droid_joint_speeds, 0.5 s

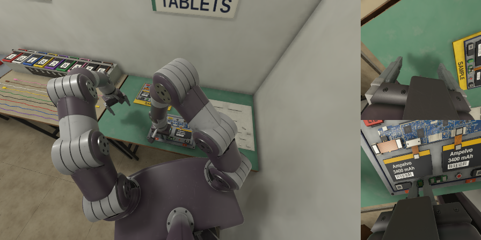R joints -37 36 6 120 1 18 62, 334 18 29, 0 0 -100, -44 -90 0, 16. L joints 6 38 21 69 0 51 23, 546 243 87, 1 0 -100, 50 -87 1, 94. Torso joints 675. Base. Camera 10 -13 715, 51 -11 -85, -21 -98 0

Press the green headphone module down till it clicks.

[0.01, -0.03, -0.02, 0.00, 0.00, 0.05, -0.01, 0.83, 0.00, 0.00, 0.00, 0.00, 0.00, 0.00, 0.00, 0.00, 0.000, 0.000, 0.000, 0.000]
